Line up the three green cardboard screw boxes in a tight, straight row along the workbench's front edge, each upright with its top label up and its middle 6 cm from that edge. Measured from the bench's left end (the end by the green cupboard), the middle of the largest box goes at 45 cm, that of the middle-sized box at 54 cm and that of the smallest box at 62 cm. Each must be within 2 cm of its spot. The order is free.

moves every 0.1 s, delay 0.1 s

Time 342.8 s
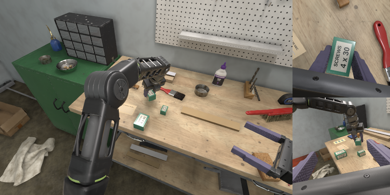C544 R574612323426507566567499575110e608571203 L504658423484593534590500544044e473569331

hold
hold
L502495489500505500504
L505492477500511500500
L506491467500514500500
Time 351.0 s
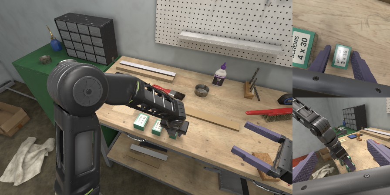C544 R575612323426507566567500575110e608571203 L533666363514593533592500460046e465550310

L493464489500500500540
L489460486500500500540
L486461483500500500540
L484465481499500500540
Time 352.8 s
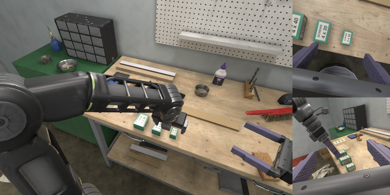C544 R575612323426507566567499575110e608571204 L524641352515593533592500460100e447544291

done
